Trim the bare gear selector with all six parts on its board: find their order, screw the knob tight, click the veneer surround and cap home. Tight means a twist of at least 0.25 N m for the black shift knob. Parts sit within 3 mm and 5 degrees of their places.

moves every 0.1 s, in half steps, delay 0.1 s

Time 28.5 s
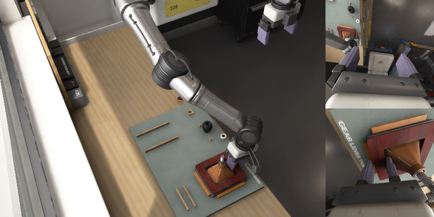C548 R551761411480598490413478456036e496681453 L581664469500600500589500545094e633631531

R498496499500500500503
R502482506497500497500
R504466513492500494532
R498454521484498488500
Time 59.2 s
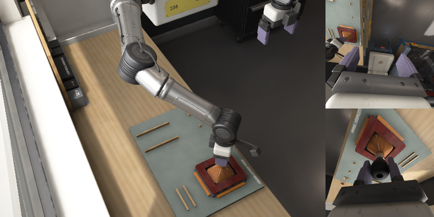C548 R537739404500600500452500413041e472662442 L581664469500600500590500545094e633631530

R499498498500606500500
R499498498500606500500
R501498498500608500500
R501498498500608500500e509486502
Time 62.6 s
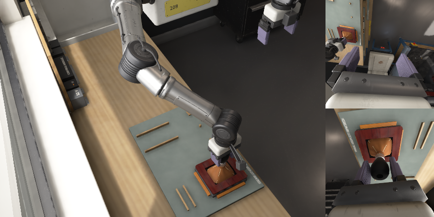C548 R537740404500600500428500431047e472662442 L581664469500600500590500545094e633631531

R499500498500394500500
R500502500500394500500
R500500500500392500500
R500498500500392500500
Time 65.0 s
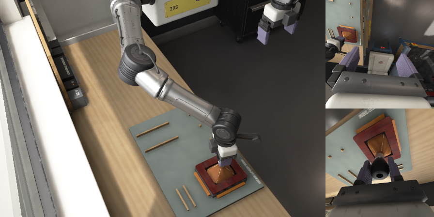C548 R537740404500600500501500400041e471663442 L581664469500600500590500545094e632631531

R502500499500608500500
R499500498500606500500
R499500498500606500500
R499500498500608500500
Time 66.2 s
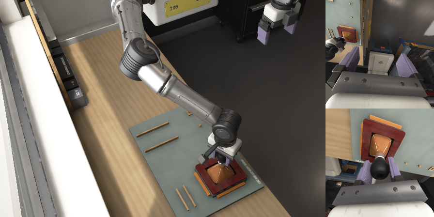C548 R537740404500600500435500576041e474658442 L581664469500600500590500545094e633631531

R499500498500608500500
R499500498500600500510
R499500498500568500506
R499500498500532500500
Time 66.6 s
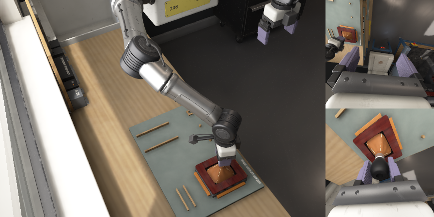C548 R537740404500600500504500600041e475657442 L581664469500600500590500545094e632631531

hold
R499500498500502500500
hold
R501500502
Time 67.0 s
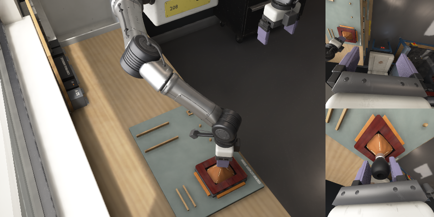C548 R537740404500600500513500599047e475657442 L581664469500600500590500545094e632631531

hold
hold
hold
R500500500500456500500
R500500500500412500500
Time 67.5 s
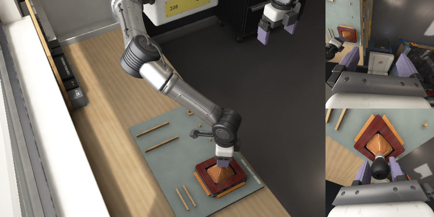C548 R537740404500600500509500600047e475657442 L581664469500600500590500545094e632631531

R500500500500396500500
R500500500500396500500
R500502500500396500500
R500502500500394500500e500504500
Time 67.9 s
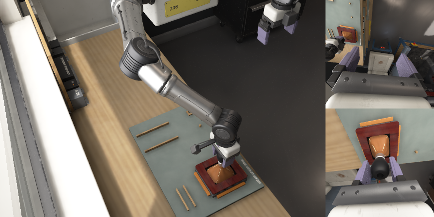C548 R537740404500600500436500577047e473660442 L581664469500600500590500545094e632631531

R500500500500394500500
R500498500500396500500
R498500501500396500500
R498500501500396500500
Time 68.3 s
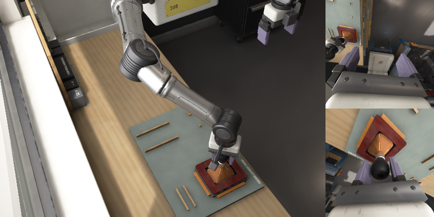C548 R537740404500600500400500508047e473661442 L581664469500600500590500545094e633631531

R500500500500396500500
R502500499500394500500
R502500499500396500500
R500502500500396500500
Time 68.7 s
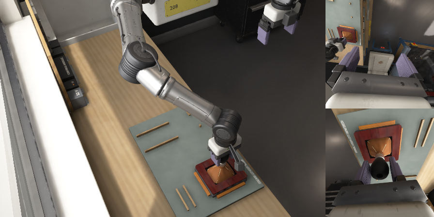C548 R537740404500600500424500435047e472663442 L581664469500600500590500545094e633631531

R500502500500396500500
R500500500500396500500e498498501
R500498500500396500500
R500498500500394500500
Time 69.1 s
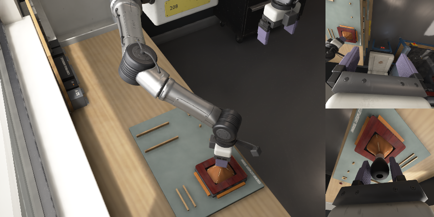C548 R537740404499600500493500400047e471663442 L581664469500600500590500545094e633631531

R500500500502394499500
R500502500502396499500
R500500500500396500500
R500500500500396500500
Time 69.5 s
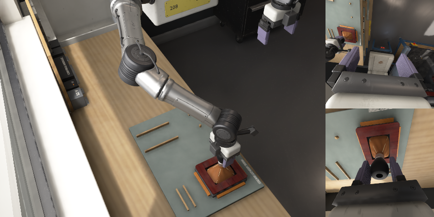C548 R537740404500600500566500425047e471665442 L581664469500600500590500545094e633631531

R500500500500394500500
R500500500500396500500
R500500500500396500500e500498500
R500500500500396500500
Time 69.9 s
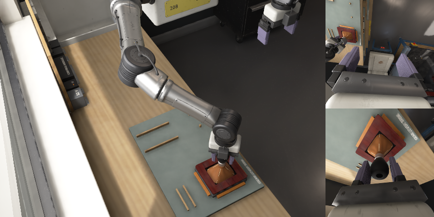C548 R537740404500600500600500495047e470666442 L581664469500600500590500545094e633631531

R500500500500396500500
R498502501500402500489
R500500500500432500500
R500498500500468500500
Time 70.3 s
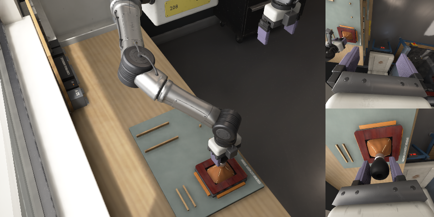C548 R537740404500600500577500563047e470666442 L581664469500600500590500545094e633631531

R500500500500490500500
R500500500500506500500
R500500500500546500500
R500500500500586500500
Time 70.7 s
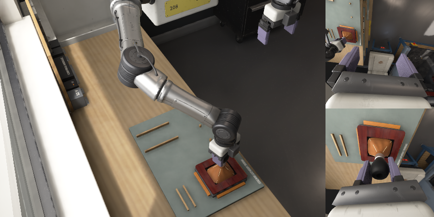C548 R537740404500600500576500564041e470666442 L581664469500600500590500545094e633631531

R500500500500606500490
R500500500500610500500e506494498
R500500500500608500500
R500500500500608500500
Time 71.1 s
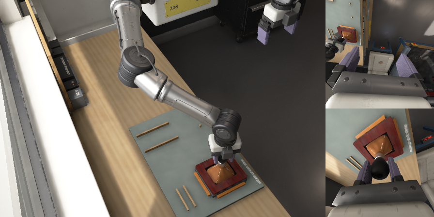C548 R537740404500600500600500491041e470665442 L581664469500600500590500545094e632631531

R500500500500610500500
R500502500500610500500e506492500
R500502500500610500500
R500502500500608500500
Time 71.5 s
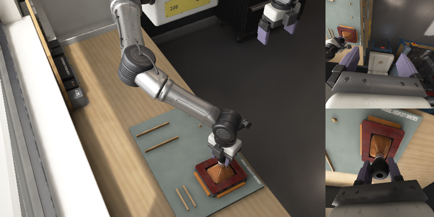C548 R537740404500600500561500421041e471664442 L581664469500600500590500545094e633630531

R500502500500608500500
R500500500500610500500
R500500500500610500500
R500500500500608500500
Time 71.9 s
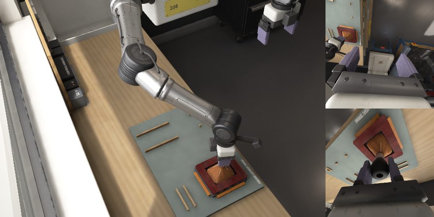C548 R537740404500600500483500401041e471664442 L581664469500600500590500545094e633631531

R500500500500608500500e504488501
R499500498500610500500
R499500498500610500500
R499500498500608500500
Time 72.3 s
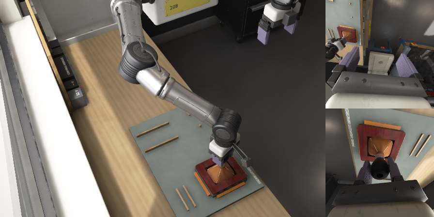C548 R537740404500600500416500445041e472662442 L581664469500600500590500545094e633630531

R499500498500608500500
R499500498500606500500
R499500498500586500500
R499500498500562500500
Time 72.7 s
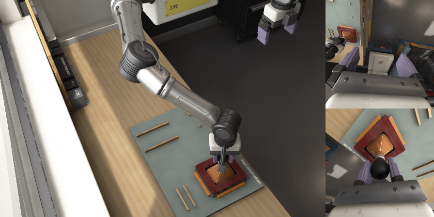C548 R537740404500600500402500521041e473661442 L581664469500600500590500545094e633630531

R499500498500550500500e508490500
R499500498500548500500
R499500498500550500500
R499500498500550500500
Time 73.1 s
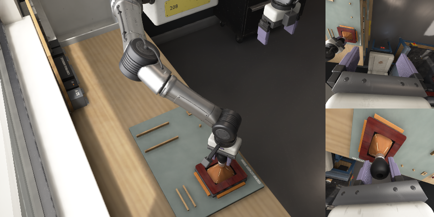C548 R537740404500600500417500556041e473659442 L581664469500600500590500545094e633631531

R499500498500550500500
R500500500500548500500
R502502501500532500500
hold
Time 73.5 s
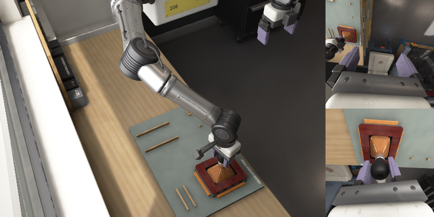C548 R537740404501600500441500581041e474658442 L581664469500600500590500545094e633631531

hold
R500502500501518502500
R500502500501534502500
R500502500500542500500
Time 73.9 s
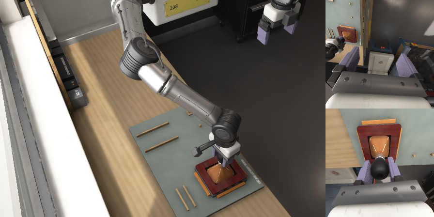C548 R537740404500600500449500586040e474658442 L581664469500600500590500545094e633631531

R502502499500540500500
R500502500500528500500
hold
hold
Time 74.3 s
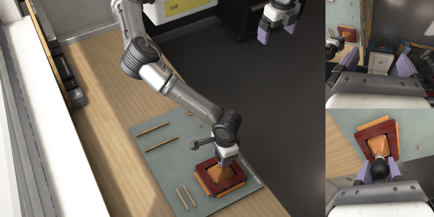C548 R537740404500600500468500595041e474658442 L581664469500600500590500545094e633631531

R500502500500504500510
R502502499500504500507
hold
hold
R500494500500500500506
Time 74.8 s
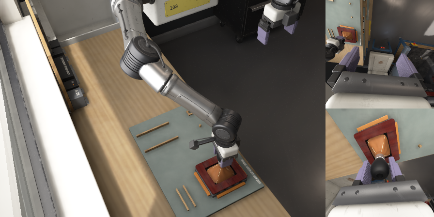C548 R537740404500600500470500595048e475658442 L581664469500600500590500545094e633631531

R500468500500496500500
R500440500500492500500
R499418502500482500500
R496416507500472500500
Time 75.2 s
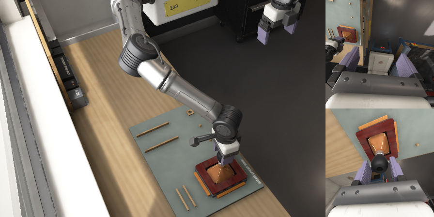C548 R537729404500600500463500593054e472651442 L581664469500600500590500545094e633631531

R492436517500474500500
R489464528502478499500
R485496548502476499500
R478518567500472500500
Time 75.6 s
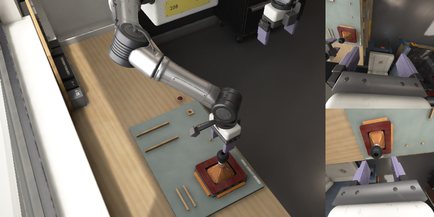C548 R535720409500600500448500585054e465644442 L581664469500600500590500545094e633631531

R470530582501468502500
R466534591500464500500e463488501
R467534593500462500500
R467534595502462499496
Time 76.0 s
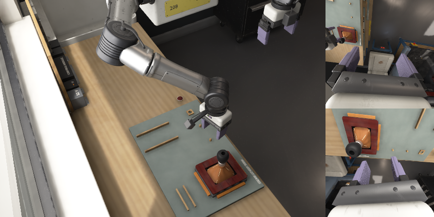C548 R529726427500600499428501569054e457642442 L581664469500600500590500545094e633631531

R467534595502462501500e470516498
R466534596501462502494e468530497
R466534596500464500500e479528498
R467534595502464499494e485520498
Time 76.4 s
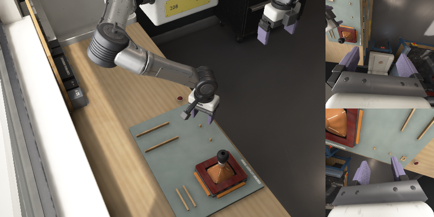C548 R521733448500600499411500546048e451646441 L581664469500600500590500545094e633631531

R467534595502462499500e485538498
R467536593500462500497e491546498
R467536593500462500500
R469536593501462502500e510546499 Le500500500
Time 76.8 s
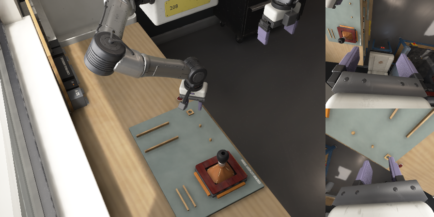C548 R514741469500600500402500519043e449654441 L581664469500600500590500545094e633631531

R467538593501464502500e504566501
R467542593502464499500e504578505
R469546593502462499500e514576506
R471546586500464500500e514584513
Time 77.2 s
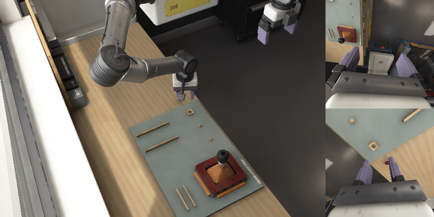C548 R506750489500600500400500490043e451670442 L581664469500600500590500545094e633631531

R477544565500470500500e508576514
R485538542500478500500e502560514
R494522521500488500500e500534508
hold
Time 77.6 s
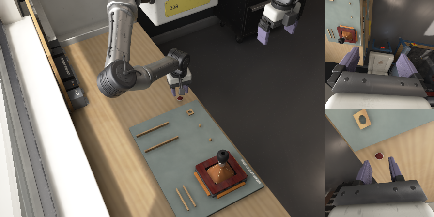C548 R502759502500600500405500470043e452683444 L581664469500600500590500545094e633631531

R499502498
hold
hold
hold
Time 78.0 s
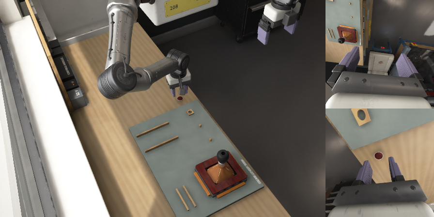C548 R502759502500600500405500470043e452683445 L581664469500600500590500545094e633631531

hold
R502528501
R504554501
R502554501e490544515
R500538500e482540516
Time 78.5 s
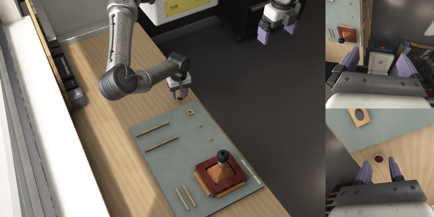C548 R503766502500600500405500470043e452689447 L581664469500600500590500545094e633631531

R500520500e486526510
R500508500
hold
R500500500500500500472
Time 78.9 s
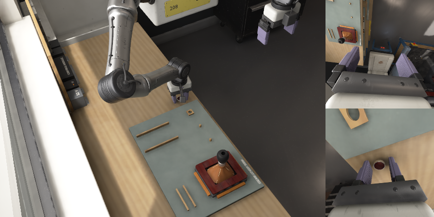C548 R503770502500600500405500470043e450693448 L581664469500600500590500545094e633631531

hold
hold
hold
hold
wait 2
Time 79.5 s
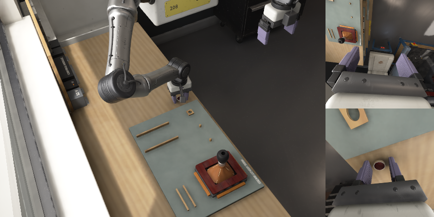C548 R503770502500600500405500470036e450693448 L581664469500600500590500545094e633631531

hold
hold
hold
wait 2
R502476493
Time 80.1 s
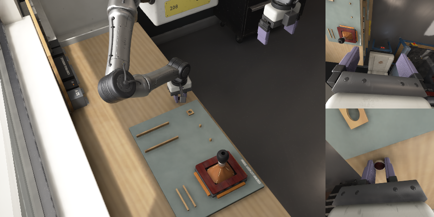C548 R503770502500600500405500470025e450693448 L581664469500600500590500545094e633631531

R507454481
R514448454e493446483
R523452431e490434480
R529454414e487432483
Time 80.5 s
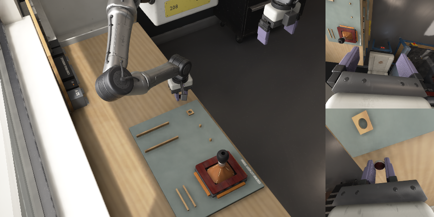C548 R505761495500600500405500470025e448682445 L581664469500600500590500545094e633631531

R531456407e488436487
R533456405e486442489
R534458404e491450492
R534458403e498452494
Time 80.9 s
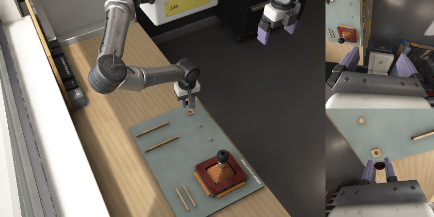C548 R512752475500600500405500470025e446669442 L581664469500600500589500545094e633631531

R532458403e501458496
R533456405e505464496
R533456405e512466497
R534456404
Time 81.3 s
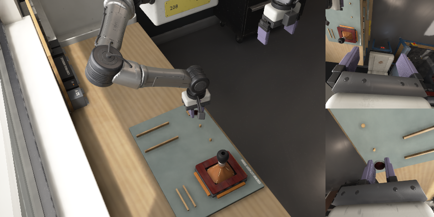C548 R519742454500600500405500470025e447661441 L581664469500600500590500545094e633631531

R534458404
R533460405
R533458405
R534458403
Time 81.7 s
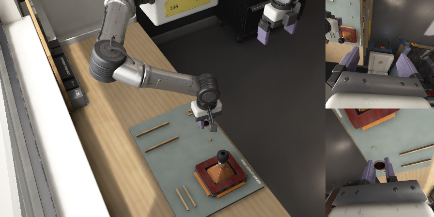C548 R527733433500600500405500470025e452657441 L581664469500600500590500545094e633631531

R534462403
R531470407
R529480414
R522498433
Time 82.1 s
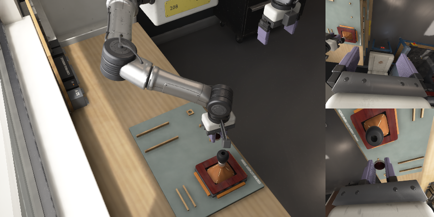C548 R534725412500600501405500470025e462657441 L581664469500600500590500545094e633631531

R516512456
R506520479
R503522495
R500514500
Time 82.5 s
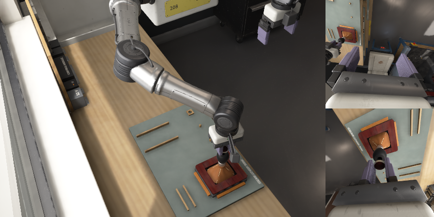C548 R537727404500600500405500470025e468660441 L581664469500600500590500545094e633631531

hold
hold
hold
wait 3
R498506501
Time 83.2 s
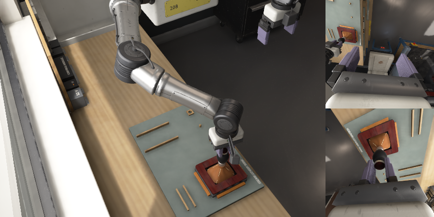C548 R537729404500600500405500470025e468661441 L581664469500600500590500545094e633631531

R499514502499500498500
R499518502
R500516500
R500516500
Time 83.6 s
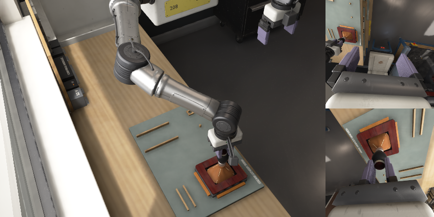C548 R537732404501600500405501470025e467662441 L581664469500600500590500545094e633631531

R500516500
hold
hold
R498506501e504496499
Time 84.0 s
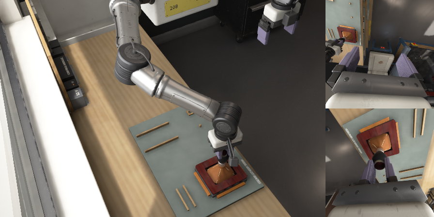C548 R537732404501600500405501470025e468663442 L581664469500600500590500545094e633631531

R498496501
hold
hold
R500494500
hold
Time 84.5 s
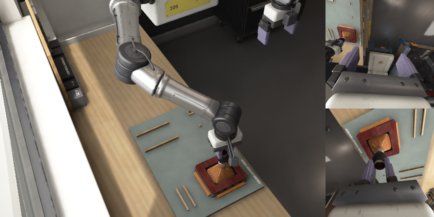C548 R537732404501600500405501470025e468662441 L581664469500600500590500545094e633631531

hold
R500500500
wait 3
R500500500500500500510
R500500500500500500508
hold
hold
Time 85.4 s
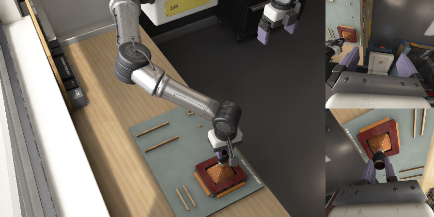C548 R537732404501600500405501470034e468662442 L581664469500600500590500545094e633631531

hold
hold
R498488501500500500526
R498456501
R492430509500500500540
